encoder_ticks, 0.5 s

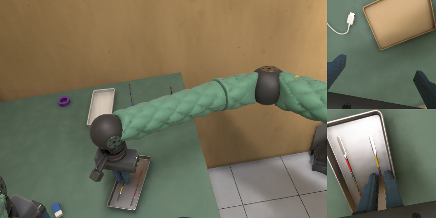R joints 79 23 -73 82 78 -100 133, 892 -34 16, 0 0 -100, 97 23 0, 12. L joints 104 44 -89 86 99 -101 43, 869 282 216, 0 0 -100, 0 100 0, 110. Torso joints 483. Camera 462 375 826, 38 -61 -69, -89 -44 -11
2951,2312,1214,2977,2932,907,3557,12,3227,2544,1037,3026,3172,901,2540,110,483

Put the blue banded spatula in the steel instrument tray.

2977,2328,1229,2958,2949,882,3500,26,3228,2544,1037,3026,3172,900,2541,110,483
